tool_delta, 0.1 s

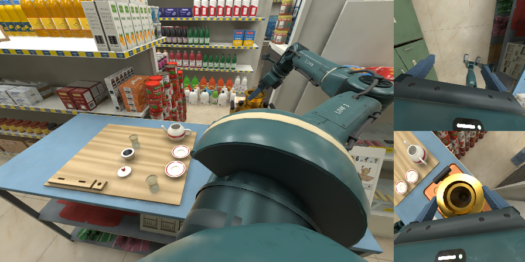R 275 291 659, -39 86 32, 63 0 78, 101. L -545 251 -222, 0 100 0, 45 0 89, 110. Base. Head -63 38. Camera 1384, 0 61 79, 100 0 0

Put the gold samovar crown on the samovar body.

R500500500500500500493 L500500500 B500500500 E501500
